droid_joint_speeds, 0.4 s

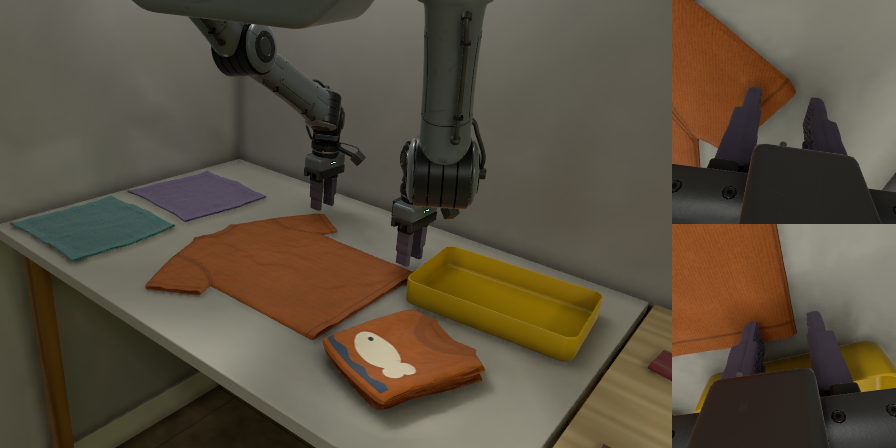R joints -1 4 -16 82 -21 -80 -38, 393 -145 41, 0 0 -100, 96 -28 0, 37. L joints 37 -13 1 26 24 -62 60, 565 133 40, -1 0 -100, 96 -27 -1, 37. Torso joints 638. Base. Camera -744 -439 612, 85 34 -40, 40 -91 6

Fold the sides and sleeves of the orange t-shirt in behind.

[0.03, 0.02, -0.03, -0.09, 0.02, 0.08, 0.00, 0.61, 0.15, 0.03, 0.02, -0.35, -0.18, 0.18, 0.18, 0.61, 0.000, 0.000, 0.000, 0.000]
